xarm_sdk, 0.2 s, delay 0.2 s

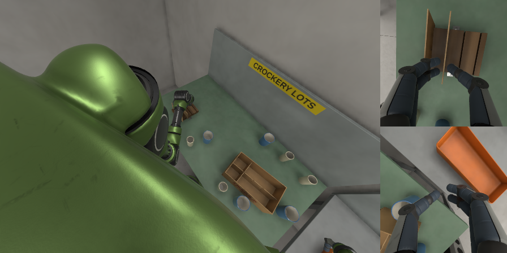R 348 -526 182, 8 -31 -95, -79 -60 13, 13, tips 0 -16 146, 12 14 146, -12 15 146. L 465 512 125, -2 32 -95, 98 -16 -8, 12, tips 0 15 146, 12 -14 146, -12 -14 146. Base. Camera 78 47 921, 33 34 -88, 72 -70 0
right.set_servo_cartesian([348.0, -525.9, 182.3, 172.2, -16.8, -50.3])
right.set_gripper_position(88)
right.move_thumb(0.0, -15.8, 145.8)
right.move_index(11.5, 14.2, 146.4)
right.move_middle(-11.5, 14.5, 146.5)
left.set_servo_cartesian([464.7, 512.1, 125.2, -175.2, -18.1, 79.2])
left.set_gripper_position(84)
left.move_thumb(0.0, 15.3, 145.6)
left.move_index(11.5, -14.4, 146.4)
left.move_middle(-11.5, -14.1, 146.4)
base.move(0.0, 0.0, 0.0)

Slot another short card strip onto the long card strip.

right.set_servo_cartesian([348.0, -525.9, 182.2, 172.2, -16.7, -50.3])
right.move_thumb(0.0, -15.9, 145.7)
right.move_index(11.5, 14.3, 146.4)
right.move_middle(-11.5, 14.6, 146.4)
left.set_servo_cartesian([464.8, 512.3, 93.5, -175.2, -18.1, 79.2])
left.set_gripper_position(112)
left.move_thumb(0.0, 17.3, 145.6)
left.move_index(11.5, -16.4, 146.4)
left.move_middle(-11.5, -17.0, 146.4)
base.move(0.1, 0.1, 0.0)
